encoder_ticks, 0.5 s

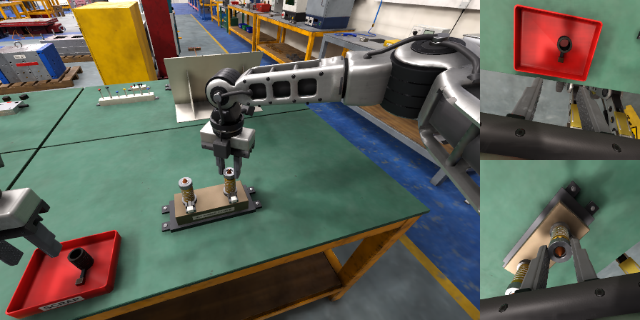R joints 98 23 -105 84 -81 79 -87, 490 -84 931, 0 0 -100, -55 -84 0, 30. L joints 96 70 -96 125 -88 88 -126, 354 269 956, 0 0 -100, -2 -100 0, 48. Torso joints 405. Base. Camera 122 -20 1287, 74 -18 -65, -24 -97 0
3162,2304,853,3004,1123,2945,1057,30,3144,2840,956,3468,1043,3055,616,48,405,0,0,2048

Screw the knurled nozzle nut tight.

3190,2298,813,3006,1154,2920,1794,0,3145,2840,957,3468,1045,3057,616,48,404,0,0,2048
